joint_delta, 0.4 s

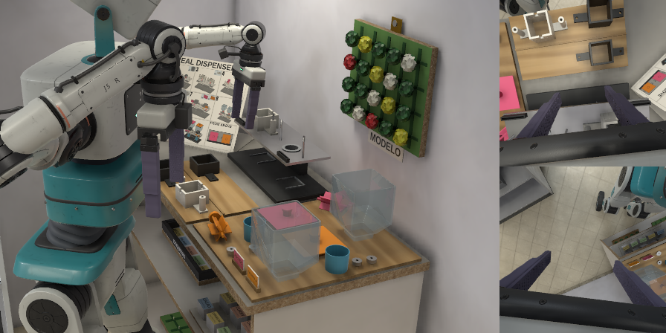R joints 153 74 -114 118 123 -114 48, 300 -345 380, 0 0 -100, 0 100 0, 128. L joints 100 104 -92 104 93 -103 35, 265 553 190, -10 -7 -99, -58 82 0, 89. Torso joints 394. Base. Camera 626 -1389 908, -16 90 -40, 98 18 2

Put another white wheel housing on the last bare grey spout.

L465545449666538552636503 B500500500
